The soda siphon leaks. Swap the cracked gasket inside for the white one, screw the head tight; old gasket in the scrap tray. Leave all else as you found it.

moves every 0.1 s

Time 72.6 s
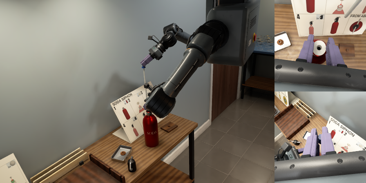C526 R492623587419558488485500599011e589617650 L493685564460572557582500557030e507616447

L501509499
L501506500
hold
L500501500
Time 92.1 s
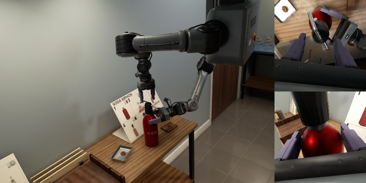C526 R492704561403509479479500598087e597645612 L495672561500600500589500545063e479569498

L500500500500446500500
L500500499500447500500e499507498
L501500500500447500500
L500500500500447500500
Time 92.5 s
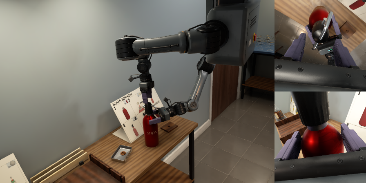C526 R492704561403509479479500598087e597645612 L495672561500600500527500596063e479573496

L500500500500447500500
L500500500500447500500e500505498
L500500501500446500500e500496504
L500500500499446500500
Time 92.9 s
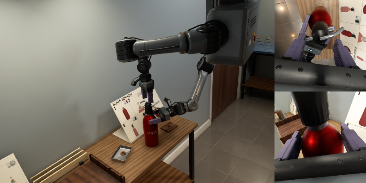C526 R492704561403509479479500598087e597646613 L495672561500600500447500585063e479574496

L500500500500447500500e500503499
L500501500500447500500e500500501
L500500500500447500500e500497502
L500500500500446500500
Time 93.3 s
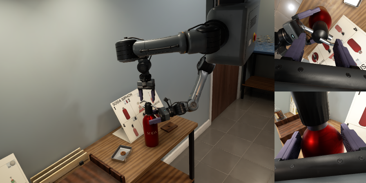C526 R492704561403509479479500598087e597645612 L495672561500600500402500520063e479575496

L500500500500446500500e500503499
L500500500500447500500e500501500
L500499500500447500500
L500505499500453500500
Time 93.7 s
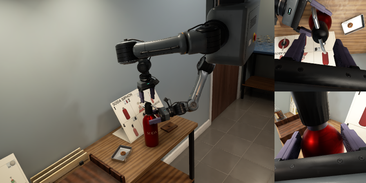C526 R492704561403509479479500598087e597645612 L495672561500600500419500442063e479577495

L500515500500467500500e501512501
L500526500500477500500e502515505
L500536501500482500500e503521504
L500538500500485500500e504523505
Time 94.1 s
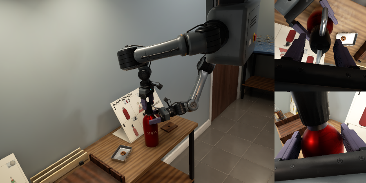C526 R492704561403509479479500598087e597645612 L495685561500600499444500417063e480584497

L500530500500490500500e503517503
L500518500501496500500e502510501
L500507500501499501500
L500502499
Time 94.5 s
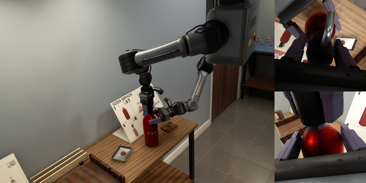C526 R492704561403509479479500598087e597645612 L495692561500600500450500414063e481589498

L500500500500500500500
hold
L500500500500500500460
L500500500500500500460
L500500500500500500460
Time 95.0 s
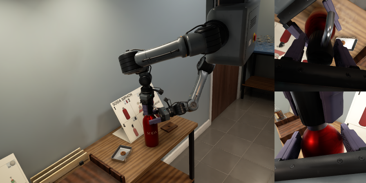C526 R492704561403509479479500598087e597646612 L495692561500600500450500413062e481589498

hold
L500500500500500500460
L500500499500500500490
L500500499500510500490
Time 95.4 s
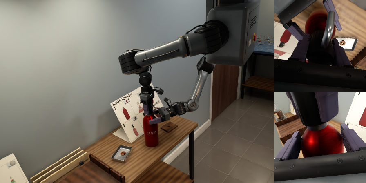C526 R492704561403509479479500598087e597646612 L495692561500600500448500415048e481589498

L500500500500531500490
L500500500500547500500e499491506
L500500500500552500500
L500500499500552500500e499489507
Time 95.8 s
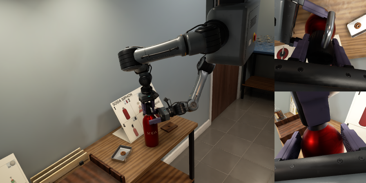C526 R492704561403509479479500598087e597645612 L495692561500600500405500468048e480586499

L500500499500552500500
L500500499500552500500e499487508
L500500499499551500500
L500500500499552500500
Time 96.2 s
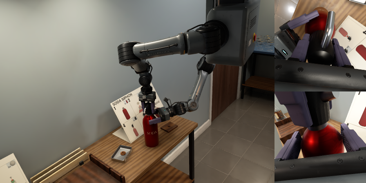C526 R492704561403509479479500598087e597646612 L495692562500600500411500546048e480580503

L500500499500552500500e500487508
L499500499500552500500e500492504
L500500500499552500500
L500500500499552500500e500501500
